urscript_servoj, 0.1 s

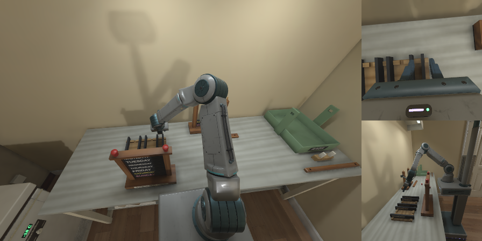R joints 8 47 43 112 87 -38 102, 588 199 131, 47 -1 -88, -2 -100 0, 37. Torso joints 606. Base. Camera 4 139 800, 70 -10 -71, -14 -99 0
servoj([0.1334, 0.8168, 0.7514, 1.9622, 1.5110, -0.6713, 1.7805])
rq_move(170)
set_torso([0.606])
set_base([0.000, 0.000, 0.0000])

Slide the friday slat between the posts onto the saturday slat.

servoj([0.1141, 0.8569, 0.7233, 1.9588, 1.4455, -0.6672, 1.8382])
set_base([0.000, 0.000, 0.0003])
